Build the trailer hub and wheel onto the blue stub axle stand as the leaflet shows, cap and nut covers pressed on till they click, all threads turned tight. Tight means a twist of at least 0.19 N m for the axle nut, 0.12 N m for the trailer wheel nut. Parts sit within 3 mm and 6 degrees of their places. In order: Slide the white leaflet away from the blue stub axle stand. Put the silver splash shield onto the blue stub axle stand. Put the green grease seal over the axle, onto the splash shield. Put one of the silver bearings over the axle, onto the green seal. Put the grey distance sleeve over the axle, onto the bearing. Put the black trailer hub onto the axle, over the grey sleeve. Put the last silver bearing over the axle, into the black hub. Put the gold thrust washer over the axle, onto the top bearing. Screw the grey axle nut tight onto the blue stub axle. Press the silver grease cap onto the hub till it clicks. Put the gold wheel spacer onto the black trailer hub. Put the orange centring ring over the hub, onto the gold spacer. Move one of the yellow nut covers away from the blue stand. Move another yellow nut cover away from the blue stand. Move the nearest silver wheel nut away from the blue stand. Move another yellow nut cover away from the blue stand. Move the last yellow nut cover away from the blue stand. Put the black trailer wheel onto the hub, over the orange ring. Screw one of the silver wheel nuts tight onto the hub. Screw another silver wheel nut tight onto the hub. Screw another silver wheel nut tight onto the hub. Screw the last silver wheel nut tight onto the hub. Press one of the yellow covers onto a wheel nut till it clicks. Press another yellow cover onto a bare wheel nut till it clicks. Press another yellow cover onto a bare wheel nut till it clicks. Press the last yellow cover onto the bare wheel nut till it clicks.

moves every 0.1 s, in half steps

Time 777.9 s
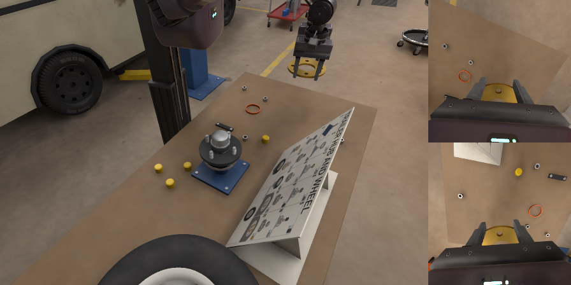C545 R579615436500600499405500532060e528521388 L590615470500600501595500469060e575524538

hold
B499499500
B496494497
B491485492
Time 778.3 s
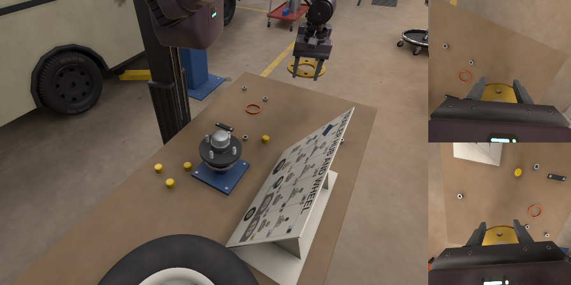C545 R578615436500600499405500533060e526521387 L589615469500600501595500468060e574524537

B486475487
L488494483 B480466483
B475459479
B471453476
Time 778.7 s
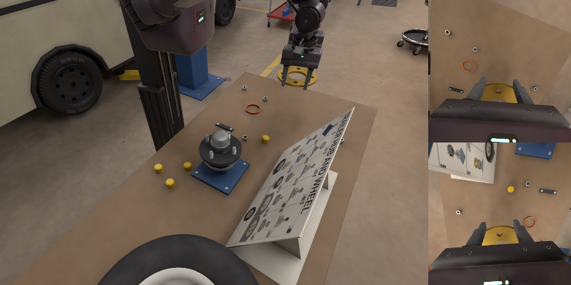C545 R563615419500600499407500537060e509521373 L576615452500600501593500464060e565524521

B469448473
B467446472
B466444471
B466444471
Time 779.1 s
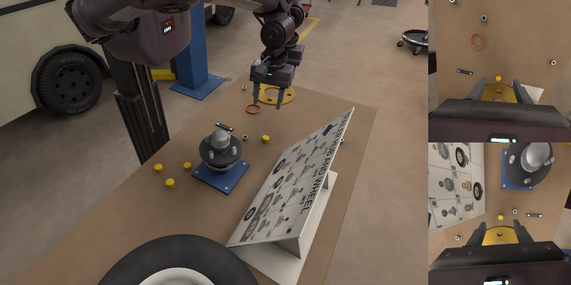C545 R535615394500600499411500545060e478521353 L551615426500600501590500456060e546524496

B467446472
B468449474
R503496512503498499500 B471453476
B476460479
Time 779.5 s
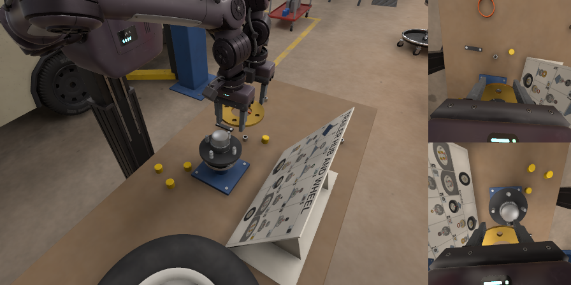C545 R506615372500600499415500552060e447521336 L525615403501600501586500449060e526524473

B481468483
B486476488
R509498513 B491485492
B496494497
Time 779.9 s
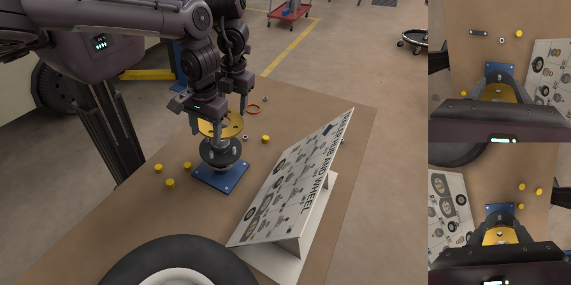C545 R492615362500600499417500556060e432521329 L511615392501600501584500445060e516524462

hold
hold
hold
hold
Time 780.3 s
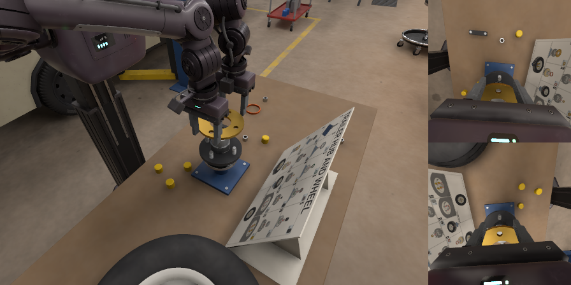C545 R493615363499600499417500555060e431521329 L512616393500600501584500445060e516524462

hold
hold
hold
hold
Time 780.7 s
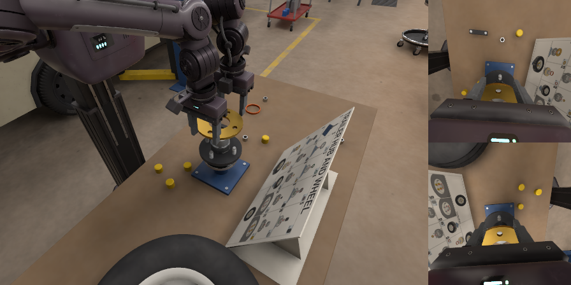C545 R492615363499600499417500555060e431521329 L511615392500600501584500445060e515524462

R506514507 L498514490e499500488
R505530502 L497530488e496498480
R505532502503500497500 L497532488e497504481
R502526505 L493524490
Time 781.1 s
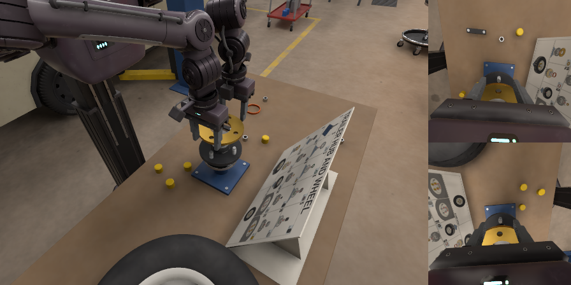C545 R493621362499600499417500556060e432524329 L512621391500600501584500445060e515524460

R500514509 L492512494
R502502510 L494502495
hold
hold
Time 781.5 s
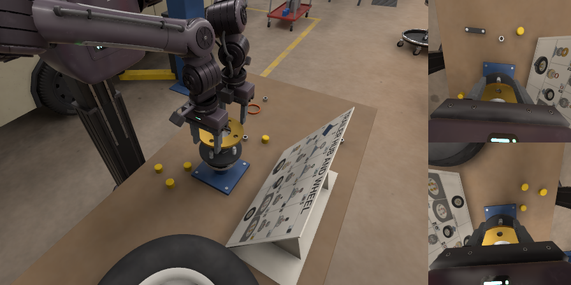C545 R493623362500600500417500556060e433525329 L512623391500600501584500445060e515525460

hold
R499504508502502496500 L493504492496504500500
R495514511502504496500 L493514492496508500500
R495530511503502499500 L493530492
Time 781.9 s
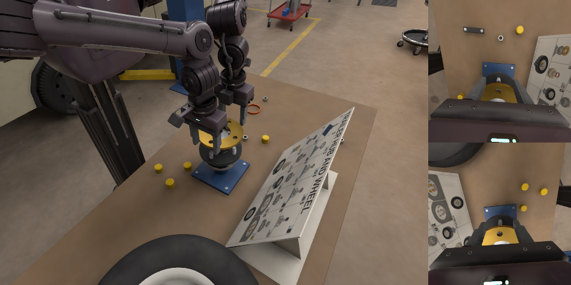C545 R492625362500600499418501558060e432526328 L512625391501600500582500443060e515526459

R500542509503500499500 L493542492
R503536508 L494536493
R503522508 L494524493
R501516507 L492518494
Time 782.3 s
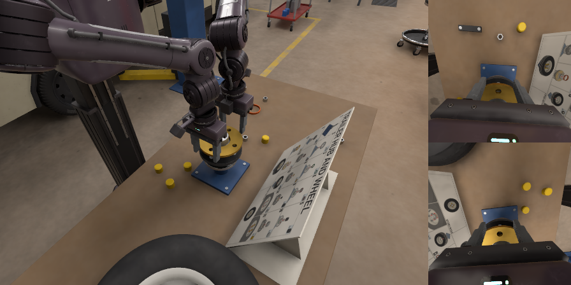C545 R492632362500600499419500558060e434531328 L512632391501600500582500442060e516531458

R500518509 L492518494
R502520510 L494520495
R503520508 L494520495
R503514508 L494514495
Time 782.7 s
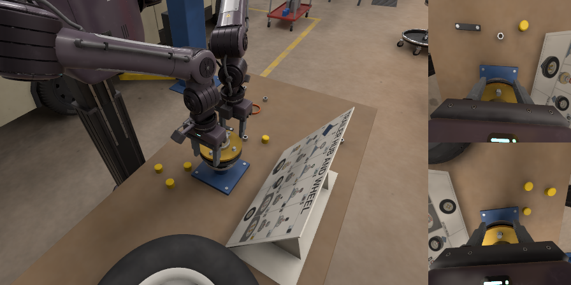C545 R492637362500600499419500558060e435534328 L512637391501600500582499443060e517533457

R503506508 L494506495
hold
L492498494
hold
hold
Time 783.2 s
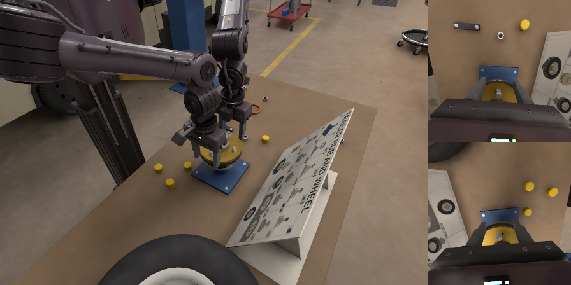C545 R492638362500600499418500558060e436534328 L512639391501600500582499443060e517534456

R503498508503500499530 L494496493499500502530
hold
hold
R500496509502498496500
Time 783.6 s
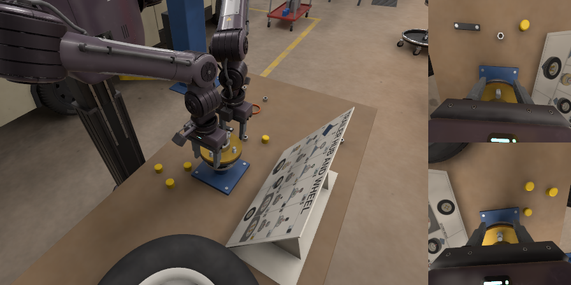C545 R492639362499600500419500558060e436535328 L512639391501600501582500443067e517534456

hold
hold
hold
hold
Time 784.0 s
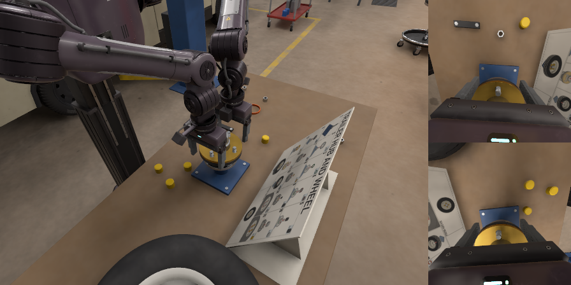C545 R492638363501600500418501557090e436535328 L512638390500600500582500443090e517534456

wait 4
L497500501
hold
hold
hold
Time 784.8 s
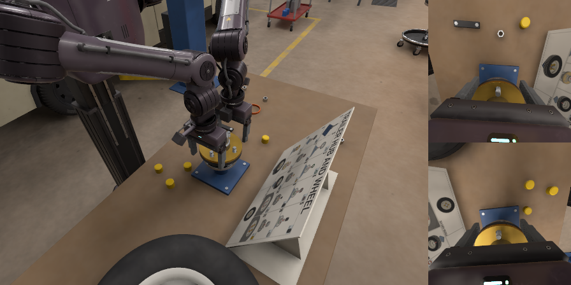C545 R492638363501600500418500557090e435535328 L512639390500600500582500443090e517534456

R497476501 L499478502
R496456498e493474501 L500458504500502500500e497474507
R486454487e482470492 L504458520498504499500e497472521
R473462468e468476479 L511472540500508500500
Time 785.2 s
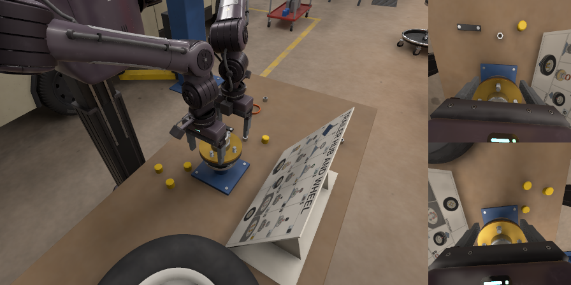C545 R491632362501600500418501557090e433530327 L512632392500600499581499441090e516530459

R453472444e446482460 L524490568500512500500
R439484422e430488451 L538506592500516500497
R431494414e421494451 L539518603500518500500
R428500413e419498457 L538524605500518500500e502522593
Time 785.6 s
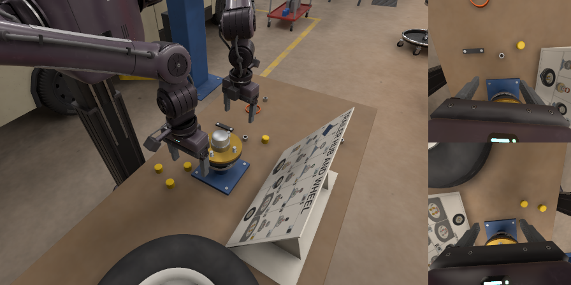C545 R479628346501600500418501557090e418527317 L520633410500600499574499433087e518529476

R428506413e419504461 L538528605500518500500e497542595
R429512413e422508469 L540532606501520498500e491548593
R435518420e427522472 L541536604501520498500e483544587
R444522431e438534477 L540538601500518500500e479544581
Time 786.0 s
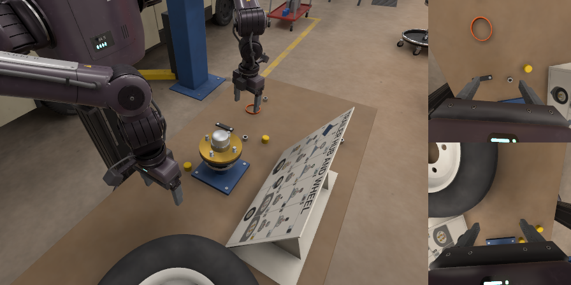C545 R466630330501600500418501557090e399529309 L528639430500600499564499424087e515538499

R459526449 L538544601500518500500e474546572
R476522471 L535550597501518498500e474542558
R489512491 L533554587501518498500e478534543
R496502498 L528554574500516500500e486526527
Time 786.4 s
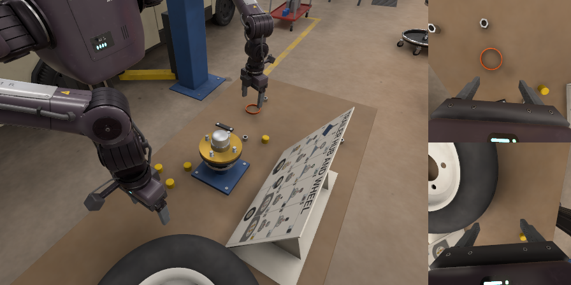C545 R459635320501600501418500557090e392533307 L537651453500600499552499415087e509546513

L518546548500512500500e494518508
R498500499 L507534523501508498500
L501516507
hold
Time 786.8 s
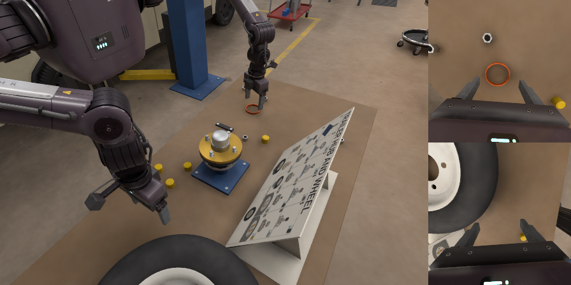C545 R459635320501600500418500557090e392533307 L540659460500600499546500411087e508549515

hold
hold
hold
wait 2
R500500500 L499498497
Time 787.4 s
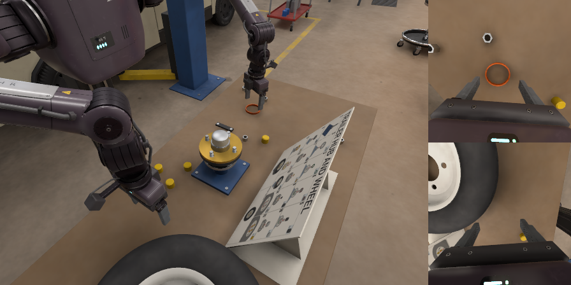C545 R459635320501600500418500557090e392533307 L540659460500600500546499411087e508549515

hold
hold
hold
L497520507
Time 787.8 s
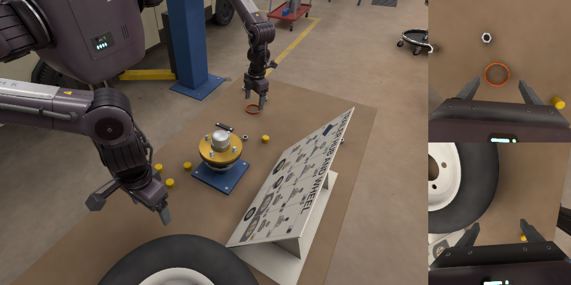C545 R459635320501600500418500557090e393533307 L540659460500600500546499411087e508549515

L497542512
L498544510e505524489
L500534504
L498520504
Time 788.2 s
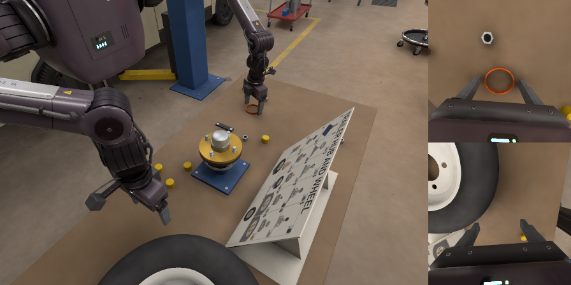C545 R459635320501600500418500557090e393533307 L540668462500600500547500411087e509553513

hold
hold
L498496499500500500468
hold
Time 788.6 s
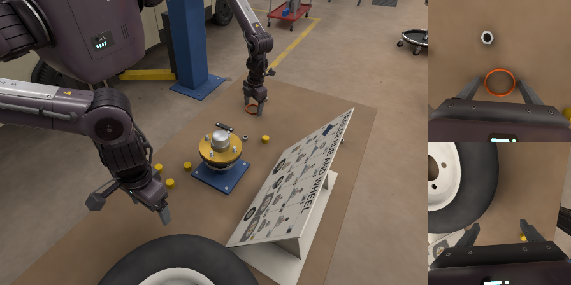C545 R459635320501600500418500557090e393533307 L540669462500600500546500411087e509553513

hold
hold
hold
hold
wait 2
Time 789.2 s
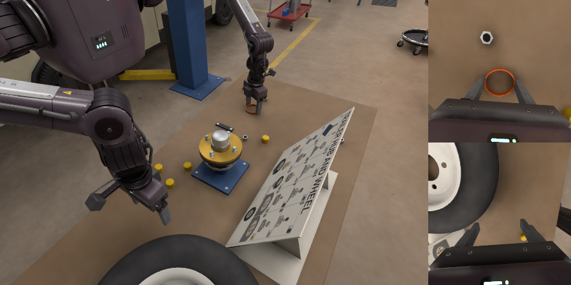C545 R459635320501600500418500557090e393533307 L540669462500600500546500411065e509553513

L497474501
L496444498
L493414486
L486398472500502500500
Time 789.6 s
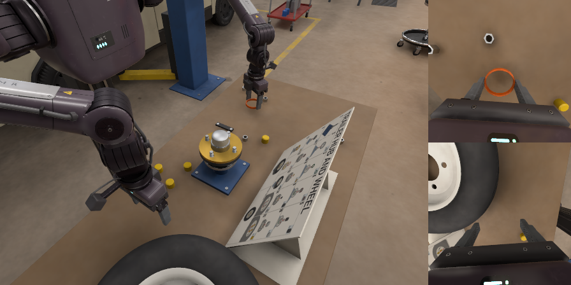C545 R459635320501600500418500557090e393533307 L539658461500600499546499411065e507550517

L478396453500504500500
L470404436502504501500
L463416422502504501500e528470453
L459424411499504502500e533460442
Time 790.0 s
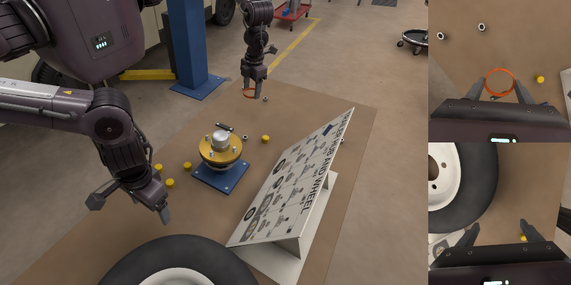C545 R459635320501600500418500557090e393533307 L534637448501600499544499410065e509545513

L457432406499504502500e534446425
L453442404e531436413
L452450402500504500500e525442406
L451454399500504500500e518444401
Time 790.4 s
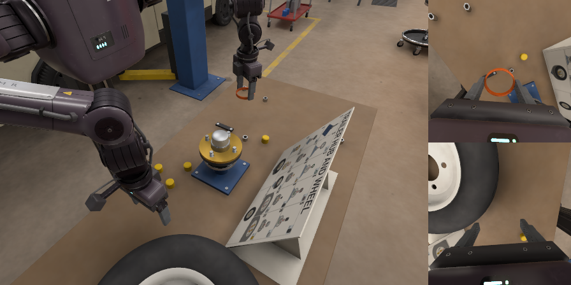C545 R459635320501600500418500557090e393533307 L524624426500600499541499409065e515533497

L452460397500504500500e511450393
L453466395e505464392
L451472395500504500500e500480393
L449476394e490476390
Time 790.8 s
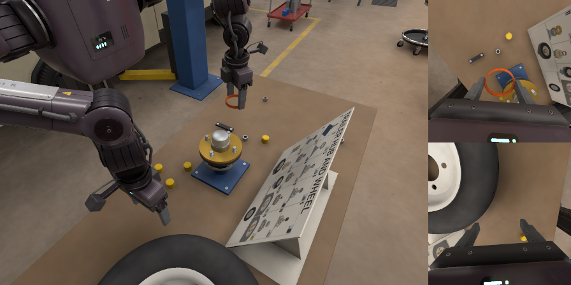C545 R459635320501600500418500557090e393533307 L514617403500600500539500408065e516524474

L451486395497504501500e478474387
L454496398e475488394
L461512417498502499500
L471526439500502500500
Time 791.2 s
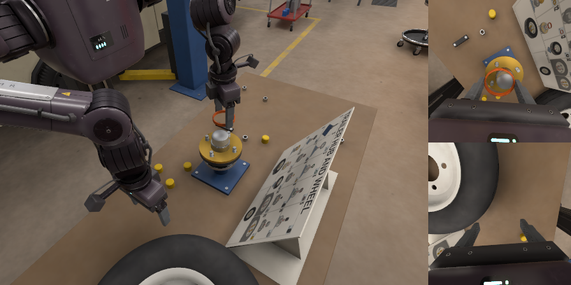C545 R459635320501600500418500557090e393533307 L504616381500600500537500407065e511521451

L484534468
L494534493498502499500
L500520504
hold
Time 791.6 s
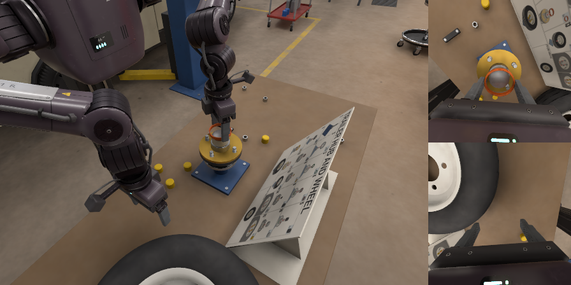C545 R459635320501600500418500557090e393533307 L502623376500600500536500407065e511525446

L499498502
hold
L499500502
L498508504
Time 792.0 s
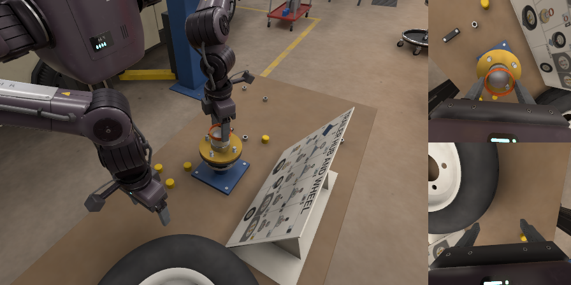C545 R459635320501600500418500557090e393533307 L502623376500600500536500407065e511525445

L498516505
L498532504
L498544504
L498538504
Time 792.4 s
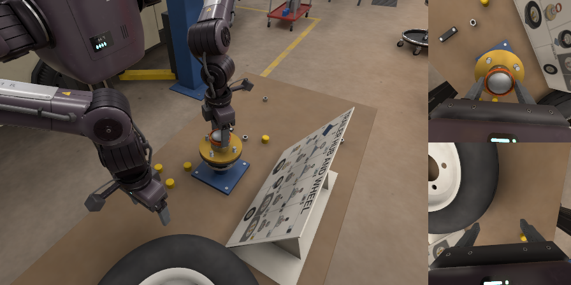C545 R459635320501600500418500557090e393533307 L502630376500600500536500407065e511529444

L499524502
L499520502
L499524502
L499520502
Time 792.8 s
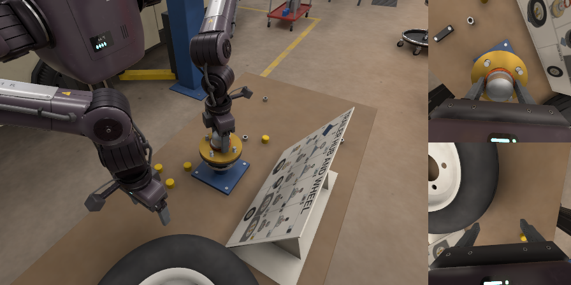C545 R459635320501600500418500557090e393533307 L502635377500600500536500407065e512533443

L499510502
hold
hold
L499502502500500500515
hold
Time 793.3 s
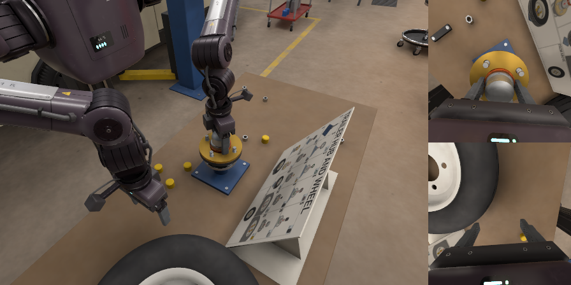C545 R459635320501600500418500557090e393533307 L502637377500600500536500407065e512533443

hold
hold
L498498504
hold
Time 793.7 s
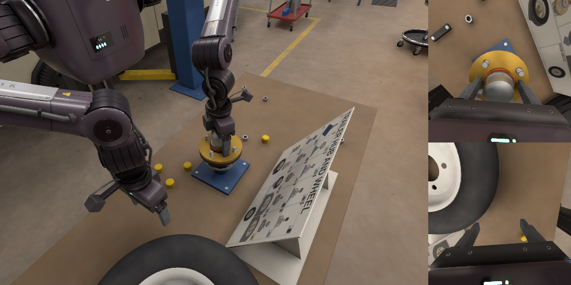C545 R459635320501600500418500557090e393533307 L502637376500600500536500407080e512534442

hold
hold
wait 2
L502498505
L501498507
